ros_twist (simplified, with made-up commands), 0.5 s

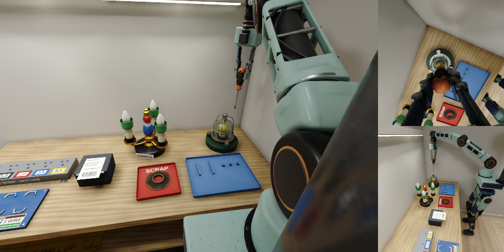R 679 -166 379, 4 0 -100, -78 -63 -3, 31. Base. Camera -87 187 580, 85 -13 -51, -14 -99 2

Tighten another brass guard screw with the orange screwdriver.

twist: {linear: {x: 0.001, y: 0.077, z: 0.002}, angular: {x: -0.03, y: 0.00, z: 1.59}}
gripper: {position: 0.000}
cmd_vel: {linear: {x: 0.000, y: 0.000}, angular: {z: 0.000}}
